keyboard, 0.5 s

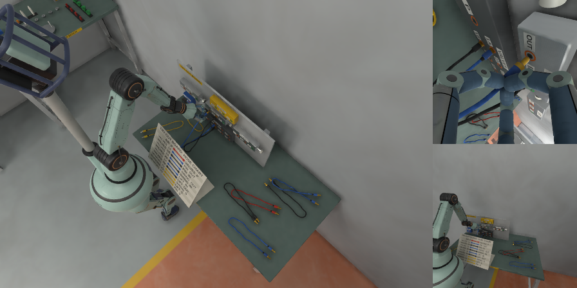R -101 1317 803, 70 71 12, 72 -67 -20, 1, tips 0 -9 133, 6 4 129, -8 7 134. Base. Camera 2278, -2 90 43, 100 2 0

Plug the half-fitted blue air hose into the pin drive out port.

> d4 w4 e1 x1
